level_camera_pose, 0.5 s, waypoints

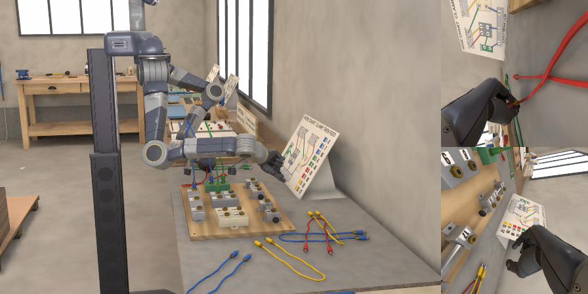R 214 533 1660, 71 70 6, 0 -8 100, 14, tips 15 27 124, 15 67 125, 6 43 74, -10 40 66, -21 39 59. L -64 654 2136, 1 70 71, -100 7 -5, 0, tips 12 -43 122, 17 -48 124, 6 -45 63, -11 -43 56, -22 -42 51. Base. Camera 1524, 0 25 97, 100 1 0
R553633665571570506500492600014t500500500i500500500m500500500r500500500l500500500 L484663784501570571400507495000t500500500i500500500m500500500r500500500l500500500 B500500500

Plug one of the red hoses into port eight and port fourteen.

R554633665570571506500492600014m500501500 L484665784501570571400507495000t512487495i502511495m500499499r500499499l500499499 B499500500
